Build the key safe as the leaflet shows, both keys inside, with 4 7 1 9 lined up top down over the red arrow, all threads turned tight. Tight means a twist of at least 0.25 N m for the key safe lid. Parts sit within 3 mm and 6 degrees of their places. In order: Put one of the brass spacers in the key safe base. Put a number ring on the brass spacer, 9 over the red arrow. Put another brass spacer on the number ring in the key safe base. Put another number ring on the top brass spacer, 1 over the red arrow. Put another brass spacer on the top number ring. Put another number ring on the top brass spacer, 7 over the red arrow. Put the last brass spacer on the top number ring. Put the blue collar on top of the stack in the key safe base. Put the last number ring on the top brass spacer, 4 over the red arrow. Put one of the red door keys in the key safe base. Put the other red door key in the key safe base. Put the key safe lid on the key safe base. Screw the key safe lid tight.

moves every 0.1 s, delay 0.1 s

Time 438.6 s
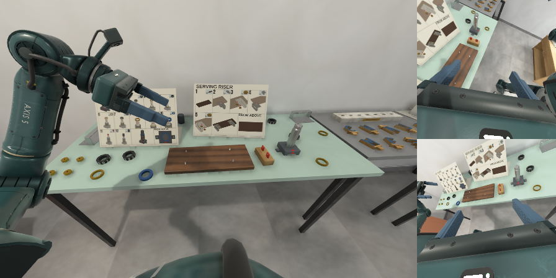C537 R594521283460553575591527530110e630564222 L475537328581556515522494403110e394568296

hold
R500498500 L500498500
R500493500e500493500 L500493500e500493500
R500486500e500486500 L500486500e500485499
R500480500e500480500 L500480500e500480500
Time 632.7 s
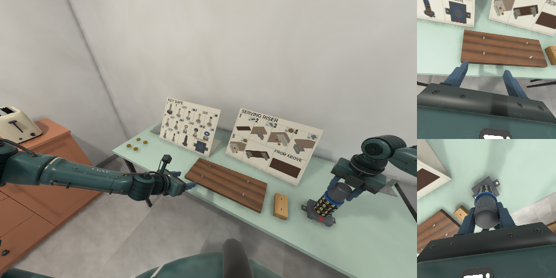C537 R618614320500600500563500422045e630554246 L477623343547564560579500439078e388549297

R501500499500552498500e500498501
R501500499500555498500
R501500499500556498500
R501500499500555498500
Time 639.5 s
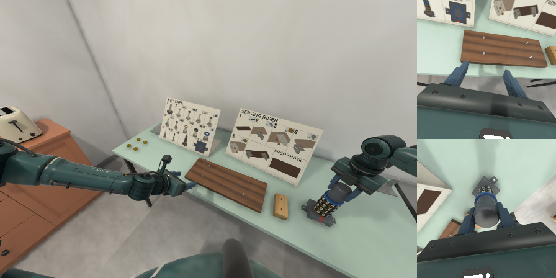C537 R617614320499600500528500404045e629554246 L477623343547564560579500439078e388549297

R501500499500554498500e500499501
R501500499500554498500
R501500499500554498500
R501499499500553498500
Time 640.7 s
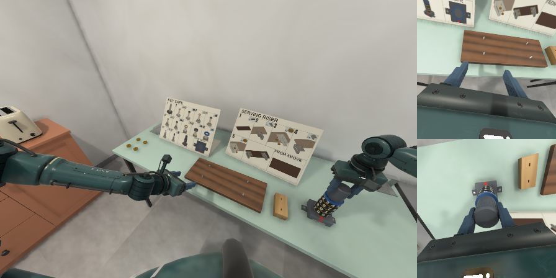C537 R618614320499600500413499550045e629555246 L477623343547564560579500439078e388548296

R501499498500554497500e500499501
R500499498500553497500
R500499498499552498500
R500499498499553498500
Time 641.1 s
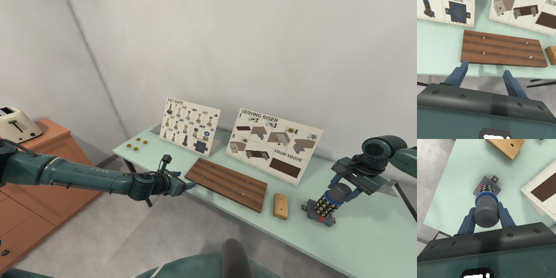C537 R618614320499600501476499597045e629556246 L477623343547564560579500439078e388548296

R500499499499553498500
R500499499499553499500e500498501
R500499499500554499500
R500499499500551499500
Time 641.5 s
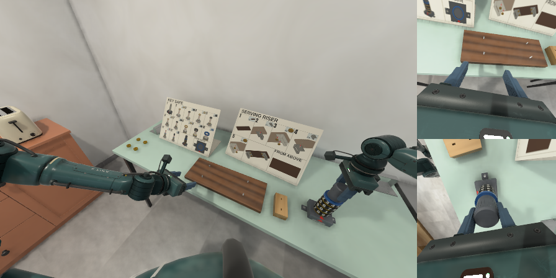C537 R618614320500600500552500586045e629556246 L477623343547564560579500439078e388548297

R500499499499532499500
R500499499
hold
hold
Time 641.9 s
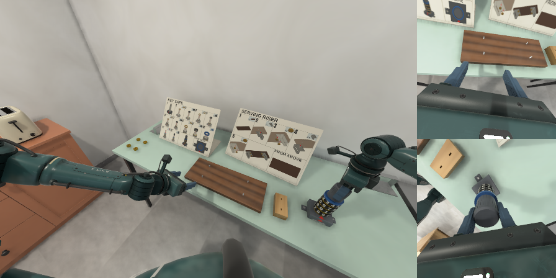C537 R618614320501600500579500561045e629557246 L477623343547564560579500439078e388548297

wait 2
R500499500500509500500
R500499500500515500500
R500499500500511500500
R500499500500505500500
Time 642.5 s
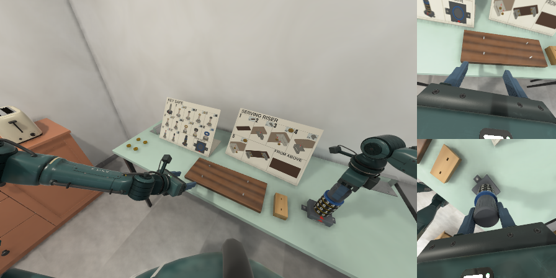C537 R618614320500600499586500551045e629557246 L477623343547564560579500439078e388548297

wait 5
R500498500
hold
hold
R500498500500500500525
hold
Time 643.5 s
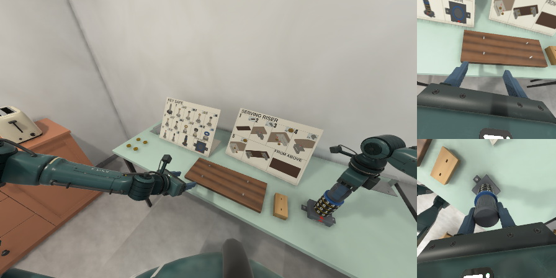C537 R618614320500600499587500549045e629557246 L477623343547564560579500439078e388548297

hold
hold
hold
hold
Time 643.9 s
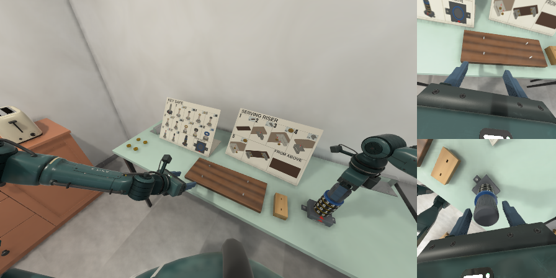C537 R618613320500600500587500549070e629557246 L477623343547564560579500439078e388548297

R499498500
R499493500
R500484501
R501474501
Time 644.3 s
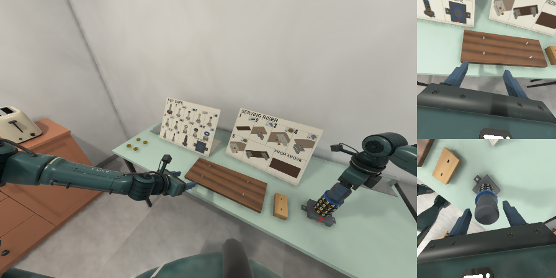C537 R618611320500600499587500549070e629556247 L477623343547564560579500439078e388548297

R503468499
R507469497
R517475493
R531483487
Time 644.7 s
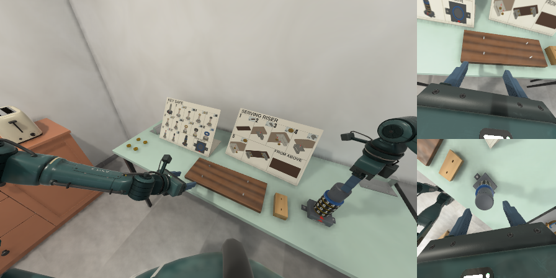C537 R620598319500600500587500550070e630553246 L477623343547564560579500439078e388548297

R541490482
R546493480
R547494479
R545495480
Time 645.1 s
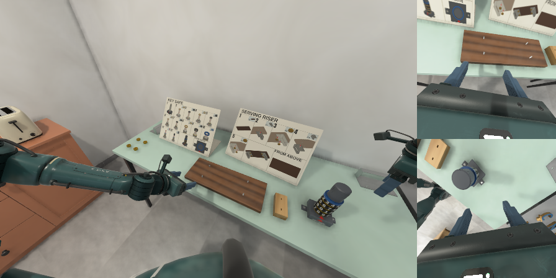C537 R638594311500600500587500550070e632549239 L477623343547564560579500439078e388548297

R538496484
R527497488
R514499493
R506500498
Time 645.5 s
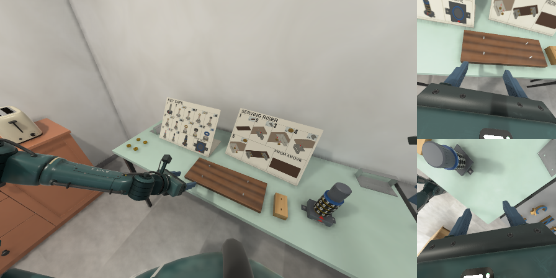C537 R652592305500600500587500550070e633547233 L477623343547564560579500439078e388548297

R502500500
hold
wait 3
R499501500
hold
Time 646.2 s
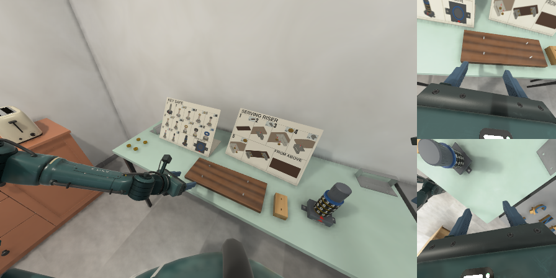C537 R653592305501600500587500550070e633547233 L477623343547564560579500439078e388548297

hold
hold
hold
hold
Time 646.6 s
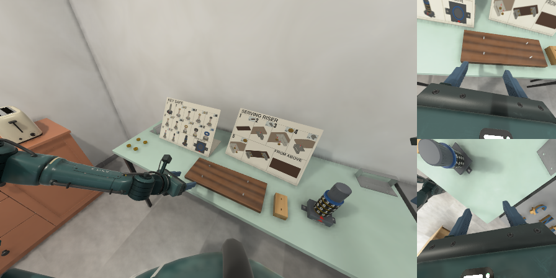C537 R653592305501600500587500550070e633547233 L477623343547564560579500439078e388548297

hold
hold
hold
hold
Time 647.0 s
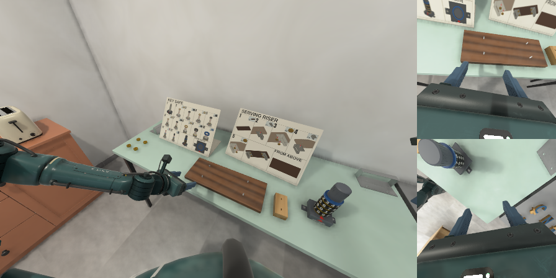C537 R653592305501600500587500550070e633547233 L477623343547564560579500439078e388548297

done
